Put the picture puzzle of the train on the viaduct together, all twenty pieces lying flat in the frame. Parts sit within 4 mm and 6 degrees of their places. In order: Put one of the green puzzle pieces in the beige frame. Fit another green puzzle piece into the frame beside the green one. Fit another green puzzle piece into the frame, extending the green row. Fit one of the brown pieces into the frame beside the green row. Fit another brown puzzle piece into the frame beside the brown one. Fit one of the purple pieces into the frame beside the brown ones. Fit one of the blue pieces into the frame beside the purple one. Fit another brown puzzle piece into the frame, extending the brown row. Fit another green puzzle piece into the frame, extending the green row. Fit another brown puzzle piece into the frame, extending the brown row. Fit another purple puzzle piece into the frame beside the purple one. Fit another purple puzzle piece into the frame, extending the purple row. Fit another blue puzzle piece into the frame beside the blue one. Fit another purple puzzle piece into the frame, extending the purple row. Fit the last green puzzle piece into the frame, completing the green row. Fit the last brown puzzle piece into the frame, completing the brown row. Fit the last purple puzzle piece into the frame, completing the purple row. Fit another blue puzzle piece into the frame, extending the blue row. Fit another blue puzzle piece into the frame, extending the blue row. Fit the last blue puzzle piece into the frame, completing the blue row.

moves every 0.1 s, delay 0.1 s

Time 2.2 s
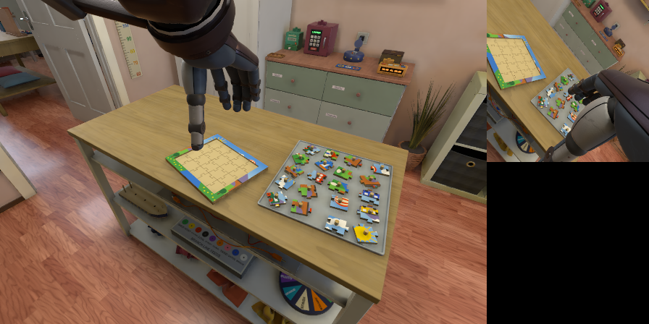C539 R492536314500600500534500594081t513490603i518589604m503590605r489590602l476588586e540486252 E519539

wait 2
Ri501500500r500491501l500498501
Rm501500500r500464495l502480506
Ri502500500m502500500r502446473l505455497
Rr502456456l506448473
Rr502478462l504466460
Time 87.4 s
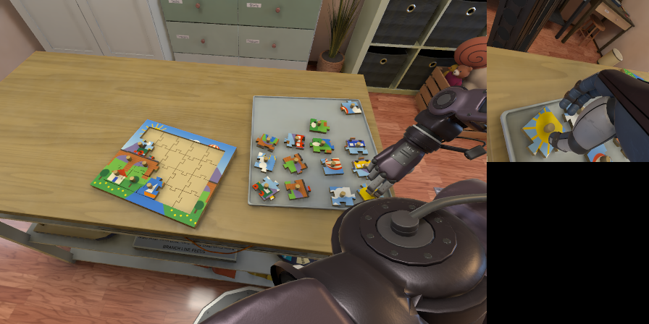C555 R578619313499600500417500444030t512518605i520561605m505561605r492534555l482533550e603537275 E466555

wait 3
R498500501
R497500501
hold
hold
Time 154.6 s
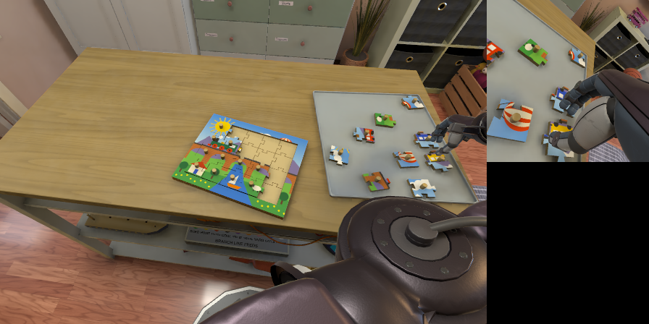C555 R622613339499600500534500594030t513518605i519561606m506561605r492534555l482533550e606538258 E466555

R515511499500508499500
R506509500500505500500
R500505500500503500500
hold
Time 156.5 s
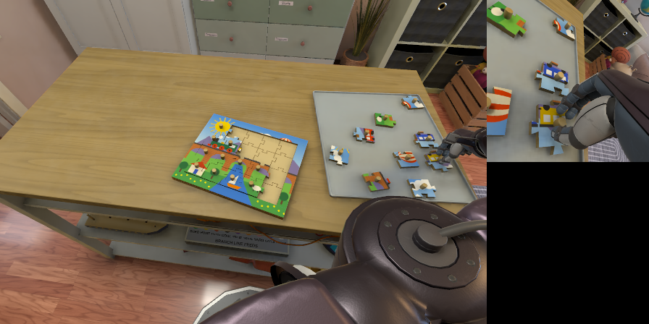C555 R630625338500600500547500588014t513525605i520551606m506553606r492534555l482533550e606544262 E466555

Rt500505500i500498500
Rt500505499i499497499m500497499
Rt500506498i499496498m500498498r500500498l501501498
Rt500506498i499495499m500496498
R498499500r500500497
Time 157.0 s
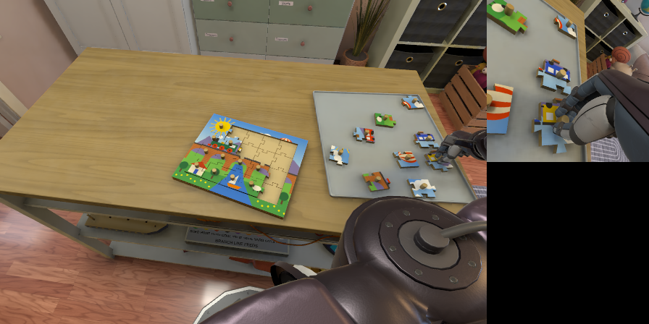C555 R630626338500600500547500588005t513530605i520547605m506548605r492534554l482533549e606545263 E466555

R498496500t500506498l500500498
R498492500m499496499r500500498l500500498e500498497
R499486500t501505499m499497499e500496496
R498481500r500501499
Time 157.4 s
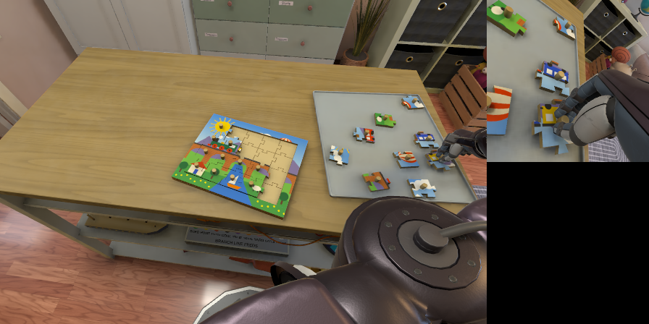C555 R630624338500600500547500588005t512530604i520546606m505548605r492534552l482534546e606544262 E466555

R498481500t501504499i500498499m500498499
R498483500l500500501
R499490500t500503499r499500501
R499496500m500499499
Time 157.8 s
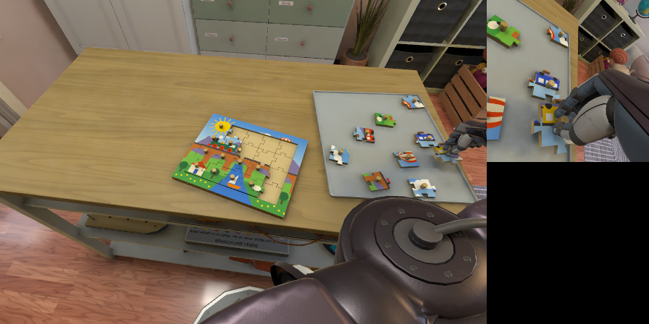C555 R630616338500600500547500588005t513529605i520546606m505548605r492535551l482534546e606541260 E466555

Ri499499500r500500502l500500501
hold
Rt500505498i499498499m500498499
R498498500500499500500t501506499i499497499r500500499
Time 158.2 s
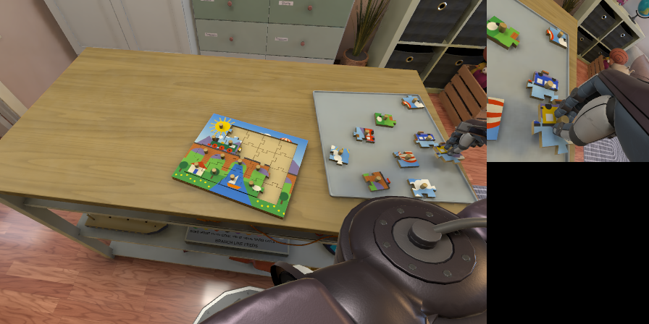C555 R630616338500600500547500588005t513529605i520546606m505548605r492534553l482534547e606540259 E466555

R497496500500498500500l500500499
R494494500500496500500i500497499m500497499r500500498
R489493501500493500500
R483492501500489500500
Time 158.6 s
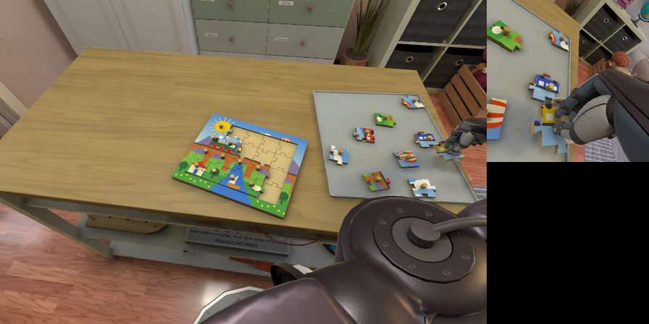C555 R628614338499600500542500591005t513530605i520545606m505548605r492534551l482534547e606539259 E466555

R476493501500486500500t500504499m500498500
R470494502500483500500t500503499i499498500r500500501
R465496502500481500500i499499500m500499500l501500501
R463497503500479500500t500502499r500500502
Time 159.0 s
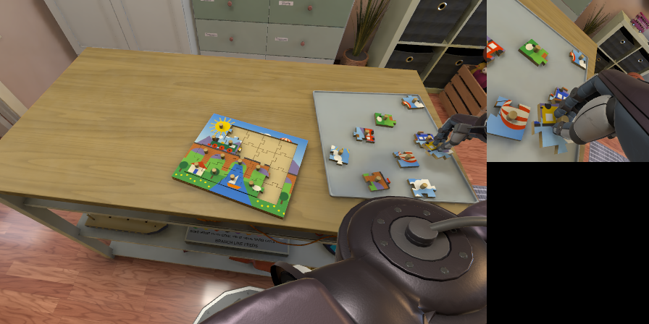C555 R619612339500600500524500597005t513529605i520546606m506548606r492534552l482534547e606538257 E466555

R462498503500478500500l500499502
R463499502500479501500
R463500502500479501500r500500501
R462500502500479501500
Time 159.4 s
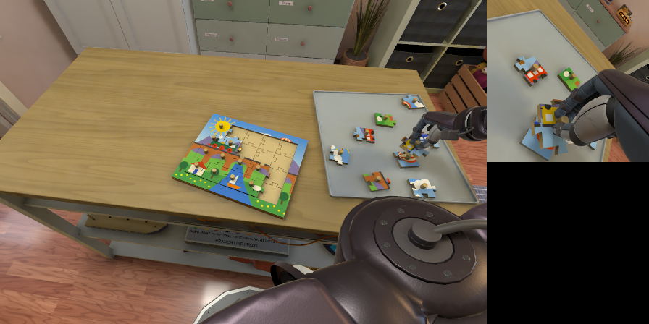C555 R603612340499600500491500600006t513529605i520546606m506548606r492534553l482533548e606540257 E466555

R462499503500479500500t500502499
R463499503499479500500r500500501
R463500503500479500500l501500501
R463500502500479501500t500503499m500498499
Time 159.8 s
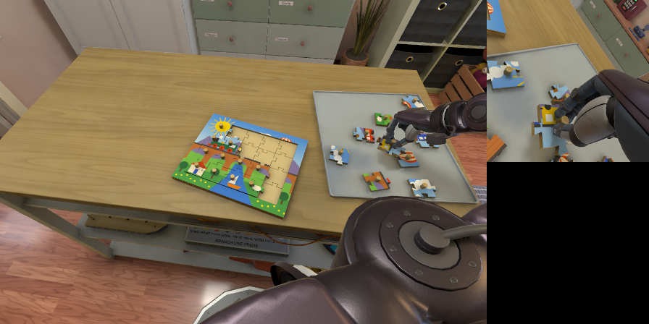C555 R590612341499600499465500594006t512529604i520546606m506548606r492534554l482533549e606542258 E466555

R462500502500479501500t501506499i500498499m500497499r500500499l501500500
R463499502499479500500i500497499r500500498l500501498
R463500503499479500500t501506499l500500498
R463499503500479500500r500500498l500500498
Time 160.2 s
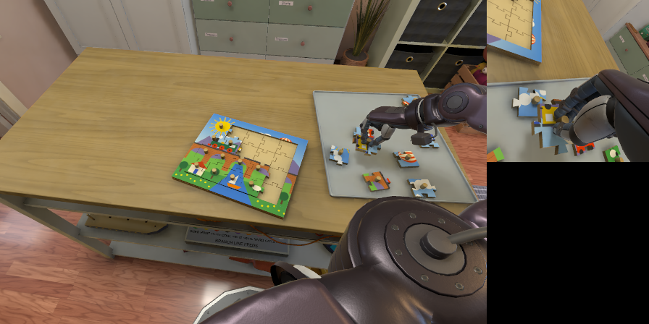C555 R574612342499600498436501577005t513529605i521545606m506548606r492534553l482533548e606547266 E466555

R463500502500479500500t500504499i499498499l500500499
R463499502500479500500t500503499
R463500502500479500500i499499499
R463500503500480501500t500502499m500498499r500500501l500500501
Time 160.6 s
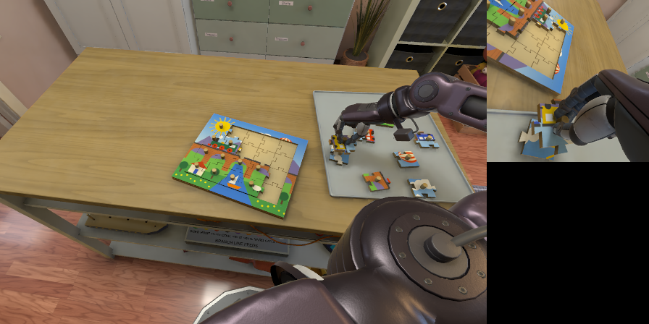C555 R561612343499600499419500558005t513529605i520545606m506548606r492534552l482533547e605548272 E466555

R463500502499480500500i500499500
R463499502499479500500r500500502
R463499502500479500500t501506499i500498500r499500501
R463500502500479501500m499497498r499500499
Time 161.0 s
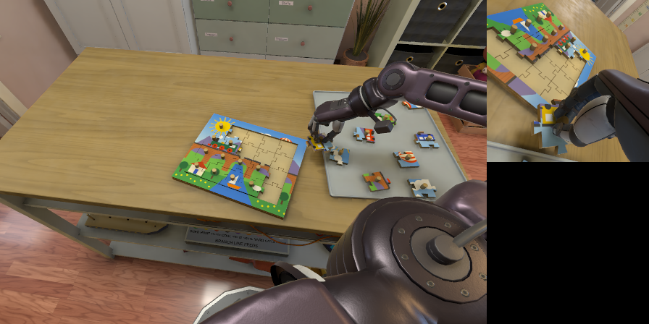C555 R546612344500600498405501532006t513529604i520546606m506548606r492534553l482533548e602550284 E466555

R463500502500479500500l500500499
R463500502500479500500t500504499i499498499m499498499
R463499502500480500500t500503499
R464499502500480500500t500502499l501500500
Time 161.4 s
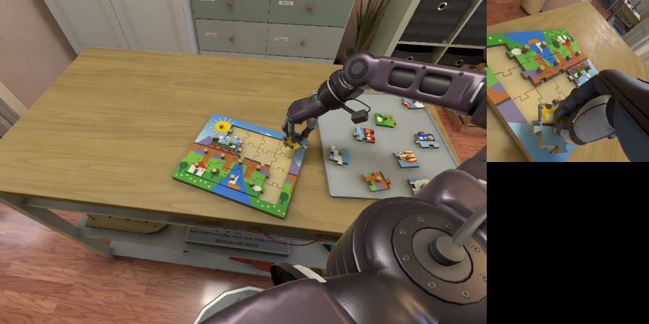C555 R530612346500600498400500500005t513529605i520545606m505548605r491534552l482533547e593551300 E466555

R464500502500479500500r500500501l501500501
R464501501500479500500i500499500m501499500
R463502501499479500500t500504499m501498499l500500501
R465503501500480500500t500506498i499498499e468498530
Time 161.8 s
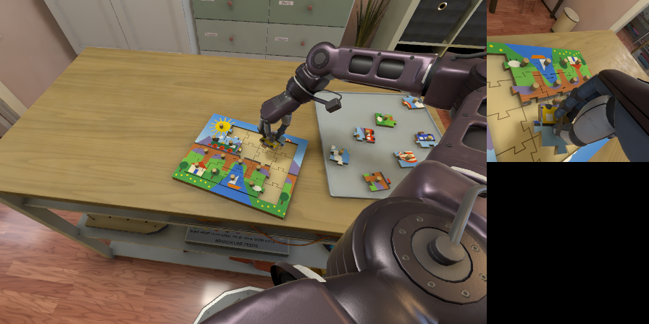C555 R516612347501600497404500470005t513529605i520546606m505548606r491534553l482533548e582552313 E466555

R468504501500482500500t500505499m500497499r500500499l500500499e467498526
R474505501500485500500t500504499m499498499
R480507500500487500500t500505499i500497499m499497499
R486507500500490500500r500501499
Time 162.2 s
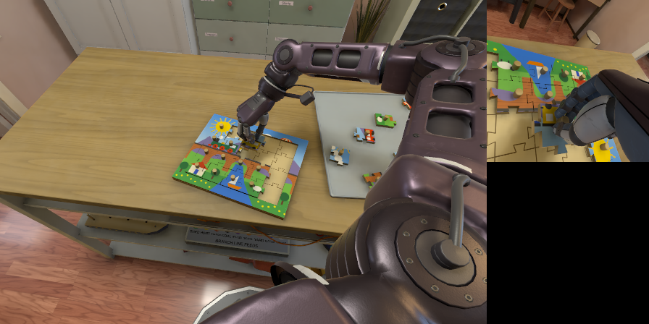C555 R506614347502600497413500451005t513529605i520546605m505548606r491534552l482533547e573552320 E466555

R493507500500494500500
R497505500501497500500
R499501499501499500500t500504499i499498500m500498499
Rt500503499i499499500
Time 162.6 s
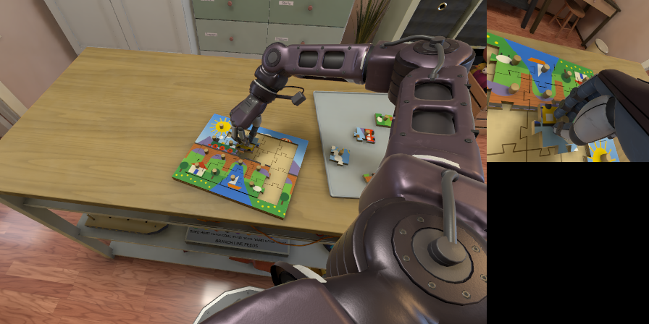C555 R503617348502600498417500444004t513530605i521545605m505548606r491535552l482533547e568553323 E466555

hold
R500500499t500502499r500499501l500500501
Rm500499499
Rr500499502
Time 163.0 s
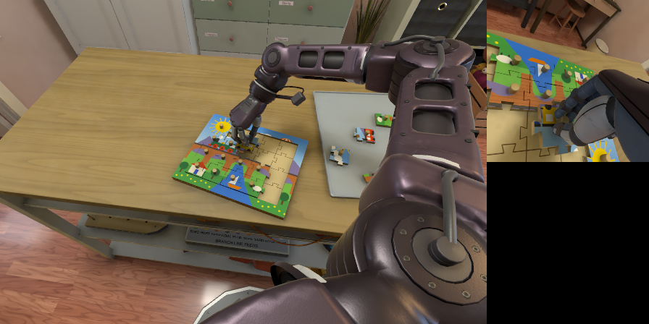C555 R503617348502600498417500444005t513529604i520545606m505548605r491534552l482533547e568553323 E466555

Rt500504499m500498499
R501500498t500506499i500498499m500497499r500501500
Rr500501499l501500499
Rr500501498
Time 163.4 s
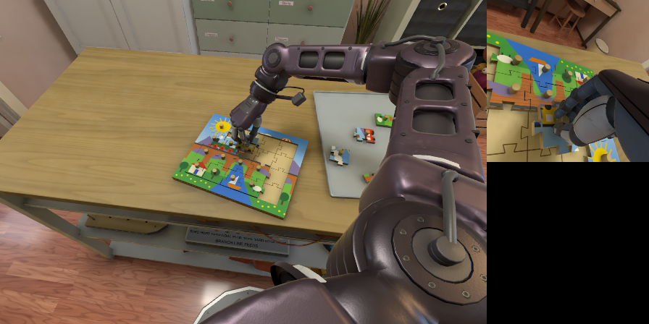C555 R503617348502600498417500444004t512529604i520545606m505548605r492534553l482533548e568553323 E466555

hold
Rt500504499
Rt500503499m500498499
R500504499498502501500t500502499r500500501
R501508500497504502500i499499500l500500501
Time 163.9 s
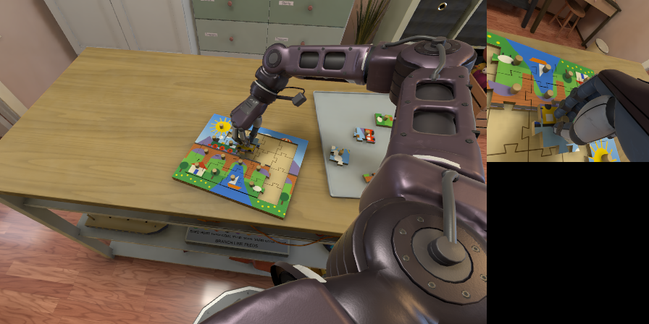C555 R503617347502600498417500444004t512530605i520545605m505548605r492535552l482533547e568553323 E466555

R501510500497504502500m500499500
R500509500t500504499m500498499
R499508499t501506499i500498499
R499506499t501505499m500497499l500500499
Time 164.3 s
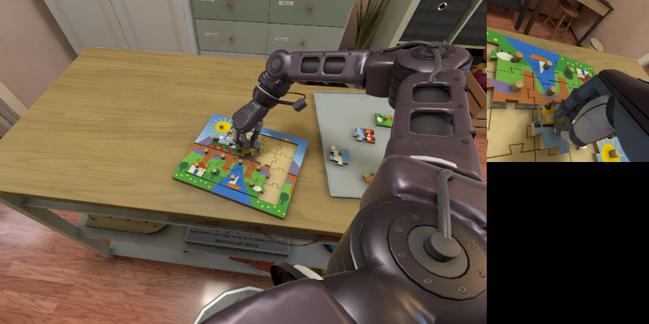C555 R504621348500600494415497448005t512529604i520546606m505548606r492535553l482533548e568555323 E466555

R499505499r500500499
R499504499t500503499m500498499
R500504499
R500504499501501500500t500502499r500500501l500500501
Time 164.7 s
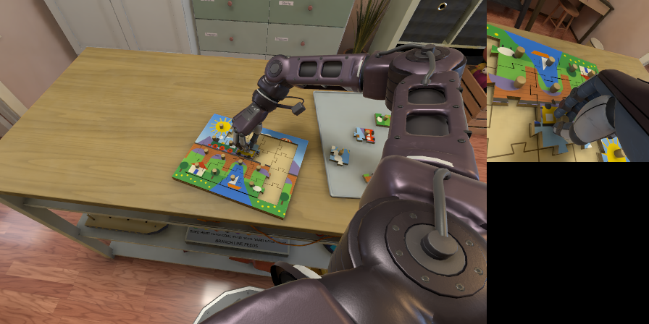C555 R503623348500600494415497448004t513530605i521545605m505548606r492535552l482533547e567556323 E466555

hold
Rt500504499
Rt500506498i499497499m500497499
Rt500507498r500500498l501501499
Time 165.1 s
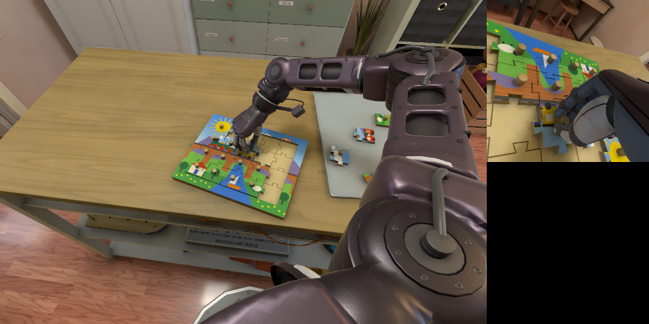C555 R504624348500600495414497449005t513529604i521545605m505548605r492535553l482533548e567557323 E466555

Rl501501498
Rt500503499i499499499m500498499r500500499l500500499
Rt500499500i500501500m500500499r500500501l500499501
R500498499t500497500i500502500m500502500
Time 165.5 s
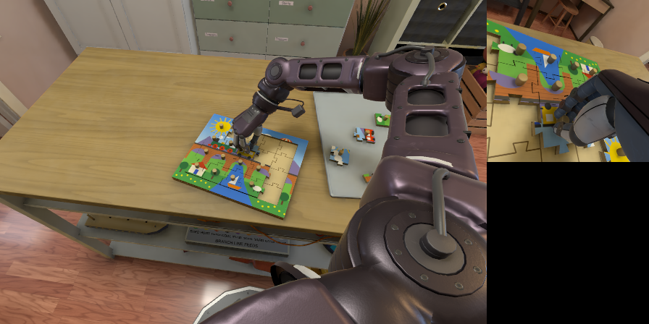C555 R504624348500600495414497449004t513530604i520545605m505548605r492535551l482534546e567557323 E466555

R500497499t500496500i500504500m500504500l500500501
R499494499t500489500i501513500m500511500r500500501l500500501
R499492499i500514500m500512500r500500502l500500501
R500488499500502500500t500493500m500508500
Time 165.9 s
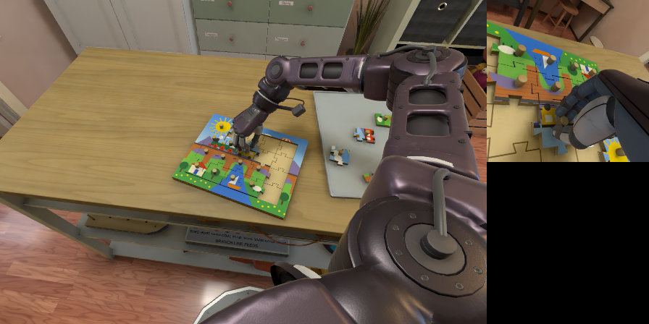C555 R504623347500600495414497449014t512525604i520550605m505552605r492535553l482533548e568556323 E466555

R500486499500505500500l500500501
R503485498500510500500r500500501l501500501
R508485498500514500500
R513486498500517500500r500499501
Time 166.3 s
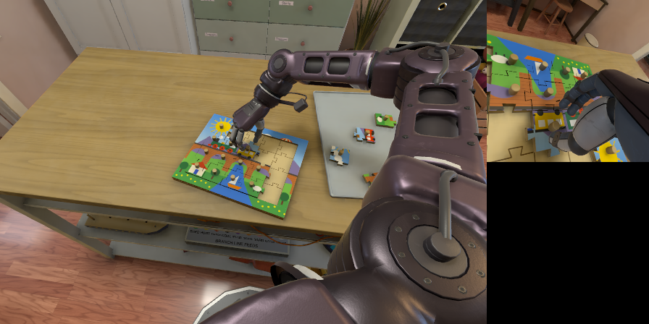C555 R504618347499600495411497455030t512518604i520561605m505560605r492534554l482533549e571555321 E466555

R517488498500520500500l500500501
R520491499501521500500
R522493498501521500500
R522495498501521500500
